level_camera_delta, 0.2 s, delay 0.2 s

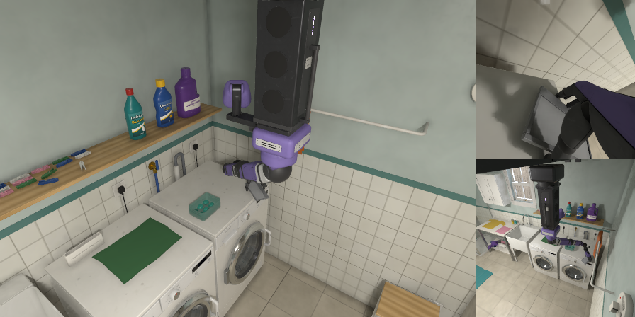R 114 1164 1574, 3 100 1, 96 -3 26, 93, tips 0 -11 117, 24 102 120, 4 116 117, -14 101 119, -29 112 91. Base. Camera 2027, 0 51 86, 100 0 0

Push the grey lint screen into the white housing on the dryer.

R499487502500499501500t498500499i494494501m500500500r505495501l500500500
